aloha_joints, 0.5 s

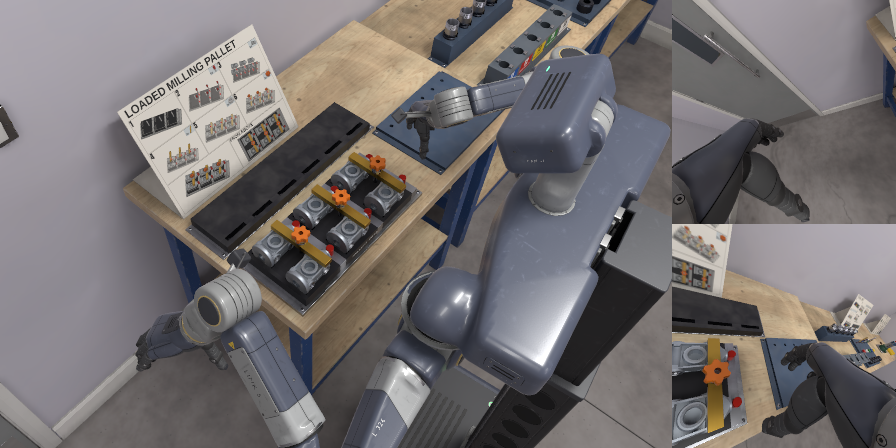R joints 73 85 -89 131 50 -102 99, 380 -311 160, 0 0 -100, 69 -73 1, 80, tips 15 -1 124, 24 94 125, 6 94 126, -10 40 66, -21 39 58. L joints 87 86 -60 107 72 -98 30, 402 438 272, -13 7 -99, -93 -35 10, 96, tips 15 12 123, 21 -106 124, 4 -106 125, -13 -107 122, -28 -104 102. Torso joints 614. Base. Camera -4 662 1215, 31 -50 -81, -83 -56 3
[1.513, 1.508, -1.040, 1.862, 1.248, -1.709, 0.532, 1.00, 0.015, 0.012, 0.123, 0.021, -0.106, 0.124, 0.004, -0.106, 0.125, -0.013, -0.107, 0.122, -0.028, -0.104, 0.102, 1.277, 1.480, -1.549, 2.295, 0.871, -1.786, 1.730, 0.84, 0.015, -0.001, 0.124, 0.024, 0.094, 0.125, 0.006, 0.094, 0.126, -0.010, 0.040, 0.066, -0.021, 0.039, 0.058, 0.614, 0.000, 0.000, 0.000]

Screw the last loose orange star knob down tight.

[1.506, 1.509, -1.044, 1.856, 1.245, -1.707, 0.533, 1.00, 0.015, 0.012, 0.123, 0.021, -0.106, 0.124, 0.004, -0.106, 0.125, -0.013, -0.107, 0.122, -0.028, -0.104, 0.102, 1.797, 1.484, -1.564, 2.407, 0.894, -1.454, 1.295, 0.84, 0.015, -0.001, 0.124, 0.024, 0.094, 0.125, 0.006, 0.094, 0.126, -0.010, 0.041, 0.066, -0.021, 0.039, 0.059, 0.614, 0.000, 0.000, 0.000]
